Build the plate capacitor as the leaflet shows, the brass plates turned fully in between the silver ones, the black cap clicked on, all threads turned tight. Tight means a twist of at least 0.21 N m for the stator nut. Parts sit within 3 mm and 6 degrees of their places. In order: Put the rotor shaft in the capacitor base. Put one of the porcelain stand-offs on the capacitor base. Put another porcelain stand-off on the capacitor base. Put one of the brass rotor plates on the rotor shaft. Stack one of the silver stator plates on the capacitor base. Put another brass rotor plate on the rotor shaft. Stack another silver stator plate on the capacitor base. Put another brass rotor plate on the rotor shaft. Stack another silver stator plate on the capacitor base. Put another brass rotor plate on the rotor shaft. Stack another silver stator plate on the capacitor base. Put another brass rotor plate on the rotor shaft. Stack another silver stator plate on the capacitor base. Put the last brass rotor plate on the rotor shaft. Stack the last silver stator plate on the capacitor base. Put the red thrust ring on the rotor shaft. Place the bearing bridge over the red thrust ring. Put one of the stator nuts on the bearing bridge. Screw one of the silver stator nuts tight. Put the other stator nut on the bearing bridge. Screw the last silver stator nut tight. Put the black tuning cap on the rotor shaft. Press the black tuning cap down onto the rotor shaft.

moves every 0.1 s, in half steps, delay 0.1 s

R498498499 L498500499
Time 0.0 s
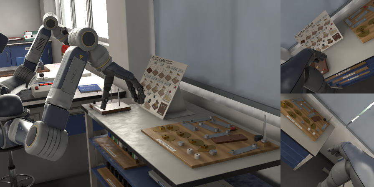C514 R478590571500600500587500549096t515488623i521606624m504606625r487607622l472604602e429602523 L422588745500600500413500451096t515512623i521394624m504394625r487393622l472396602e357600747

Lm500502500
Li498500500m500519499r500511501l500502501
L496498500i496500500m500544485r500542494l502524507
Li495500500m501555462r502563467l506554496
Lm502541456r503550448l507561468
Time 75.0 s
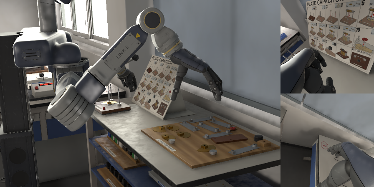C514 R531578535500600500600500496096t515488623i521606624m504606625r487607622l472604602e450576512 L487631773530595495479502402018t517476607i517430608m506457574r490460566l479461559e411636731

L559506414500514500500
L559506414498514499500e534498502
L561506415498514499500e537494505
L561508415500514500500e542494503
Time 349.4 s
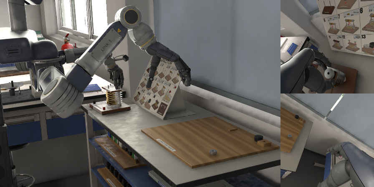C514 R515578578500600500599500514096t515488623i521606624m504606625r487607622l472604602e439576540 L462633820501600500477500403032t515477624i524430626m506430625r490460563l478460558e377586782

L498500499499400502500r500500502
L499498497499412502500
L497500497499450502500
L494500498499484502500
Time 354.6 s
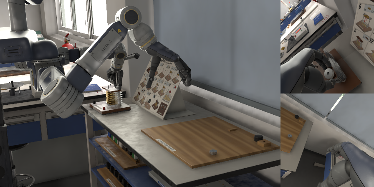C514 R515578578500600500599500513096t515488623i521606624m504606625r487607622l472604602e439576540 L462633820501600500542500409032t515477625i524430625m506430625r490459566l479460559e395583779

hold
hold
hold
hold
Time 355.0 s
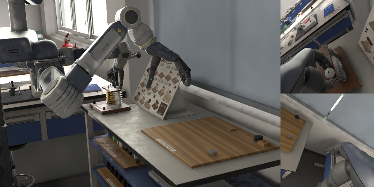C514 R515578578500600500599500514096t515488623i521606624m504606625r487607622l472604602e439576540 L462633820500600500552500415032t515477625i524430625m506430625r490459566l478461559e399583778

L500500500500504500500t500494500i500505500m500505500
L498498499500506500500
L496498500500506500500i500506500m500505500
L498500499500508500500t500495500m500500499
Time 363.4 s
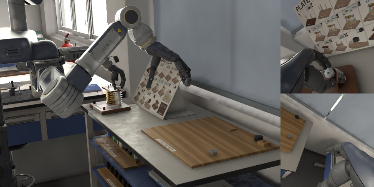C514 R515578578500600500599500513096t515488623i521606624m504606625r487607622l472604602e439576540 L462634820500600500439500421031t516476624i524431625m506430625r490460560l479461555e368581783

L498500499500402500500r500500502
L499500497500402500500r500500502l500500502e597494492
L499500497499400502500r500500502
L498498499499402502500r500500502l500500502
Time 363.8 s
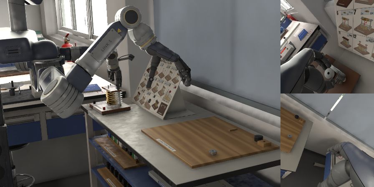C514 R515578578500600500599500513096t515488623i521606624m504606625r487607622l472604602e439576540 L462634820501600500506500400032t516477624i524430625m506430625r490460564l478461557e384580782

L497500497499434502500r500500502
L495502496499474502500
L494500498l501500501
hold
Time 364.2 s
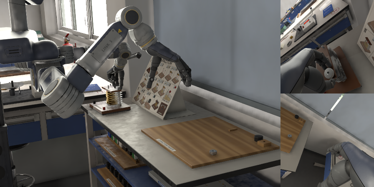C514 R515578578500600500599500514096t515488623i521606624m504606625r487607622l472604602e439576540 L462633820500600500552500414032t516477624i524430625m506430625r490460566l478461559e399581778

hold
hold
L500500500500502500500t499495500i500503500m500505500
L498500499500506500500e499492502
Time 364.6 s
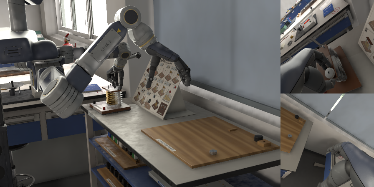C514 R515578578500600500599500513096t515488623i521606624m504606625r487607622l472604602e439576540 L462633820500600500552500414032t516477624i524430625m506430625r490460566l479461559e399581778

L496500500500508500500t500495500i500503500m500505500
L496498498500508500500t500495500i500503501m501500500
L498498499500508500500t500501500i500503501m500499500
L498498499500510500500t500498499i500500499m500502499
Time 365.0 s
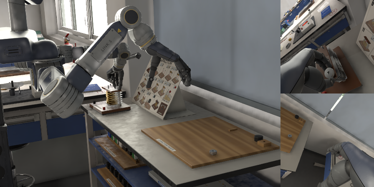C514 R515578578500600500599500514096t515488623i521606624m504606625r487607622l472604602e439576540 L462634820500600500547500412024t515472625i524433625m506434625r490460566l479461559e398580779

L498500499500520500500t501491497i499503498m500506498r500500498l500500499
L498500499499536497500t501487497i499505498m500507498r500500497l500500497
L497498501499566497500
L497498501500594500500r500500497l501500497e406498516
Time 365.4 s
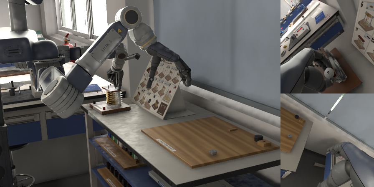C514 R515578578500600500599500514096t515488623i521606624m504606625r487607622l472604602e439576540 L462634820500600500532500405021t516470624i523434625m506434625r490460565l479461558e392580780

L497498501500608500500t500488497m500506498r500500497
L497500501499608497500t500486496i499505499m500506498l501499498e405508503
L500500500499598497500t500485495i499506498m500507497r500500497l500500498e426500499
L500498500501586498500t500484495l500500498
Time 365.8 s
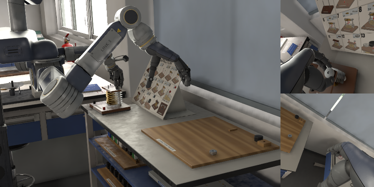C514 R514578578500600500599500514096t515488623i521606624m504606625r487607622l472604602e439576540 L461634820499600500458499409021t516470624i523435625m506435625r490460561l479460555e372581783

L500498500501582498500m500508497r500499497l500500498
L500498500499580497500l500499498
L500498500499580497500e506526496
L500498500500580500500i500505499r500499498l500499499
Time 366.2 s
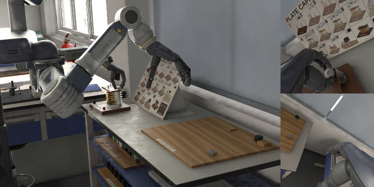C514 R515578578500600500599500514096t515488623i521606624m504606625r487607622l472604602e439576541 L461634820500600500413500451020t516470624i523435624m506436625r490459558l479460552e365585782

L500500500500582500500
L501500498500582500500
L502498496501554498500t498484495m500507498r499498499l500499499
L502498496500520500500
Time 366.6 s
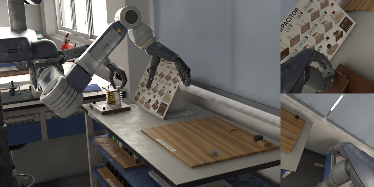C514 R515578578500600500599500514096t515488623i521606624m504606625r487607622l472604602e439576540 L461634821500600500400500510020t516470624i524435625m506436625r490459556l478459551e373588782

hold
hold
L499500497500498500500t499487496i499504499m499505498
L500500496500494500500t500495499i500501500m500502499
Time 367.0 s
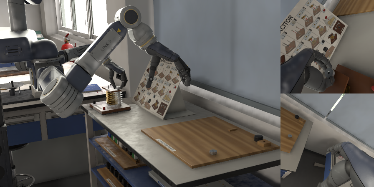C514 R515578578500600500599500514096t515488623i521606624m504606625r487607622l472604602e439576540 L461634820500600500402500518020t516471624i524435625m507436625r490457556l478458551e376588782

L502498496499490502500t500501500i500499500m500499500
L501498498499484502500t500502500i500498500m501498500e490492502
L499500497499458502500t500502500i500496500m500497500
L497500497500432500500t500502500m500496500
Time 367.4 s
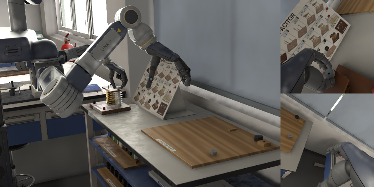C514 R515578578500600500599500513096t515488623i521606624m504606625r487607622l472604602e439576540 L462634820500600500401500511024t516474625i524434625m507435625r490457556l478458551e373588782

L497498497500420500500i500499500e454476500
L496498498500420500500e475470502
L498498499500422500500t500501500i500499500m500498500r500502504l500502503
L500498500500420500500r500501504l500501503
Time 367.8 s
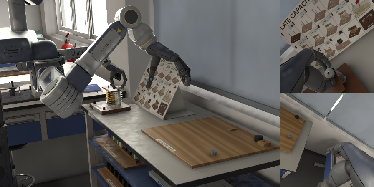C514 R514578578500600500599500513096t515488623i521606624m504606625r487607622l472604602e439576540 L461634820500600500410500457029t516476625i524432625m507431625r490457556l478458551e365584782

L501500498500420500500r500502507l501502506
L498500499500416500500l501500504
L498498499500408500500r500500504l500500503
L498498499500402500500r500500502l500500502e583488499
